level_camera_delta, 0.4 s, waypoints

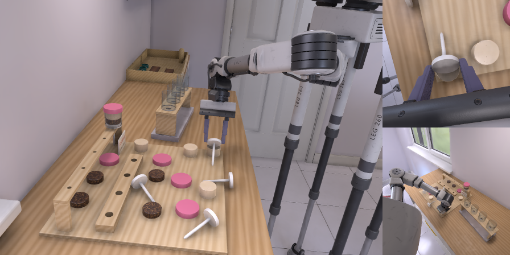R 107 450 902, -3 92 -39, -100 0 7, 44. Base. Camera 515, 3 42 91, 100 -7 0

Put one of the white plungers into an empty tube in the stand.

R500493500500500500493 B500500500
